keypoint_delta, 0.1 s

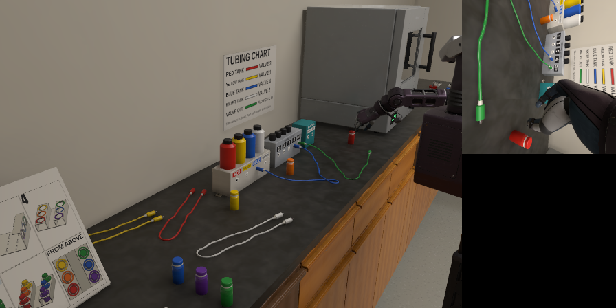R 552 547 1773, -3 80 60, -98 9 -17, 13, tips 13 21 104, 13 58 106, 5 36 63, -8 34 56, -18 32 50. Base. Camera 653, 0 35 94, 100 -1 0

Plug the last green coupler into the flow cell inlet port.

R505502491527504487517503500t500500500i500500500m500500500r500500499l500500500
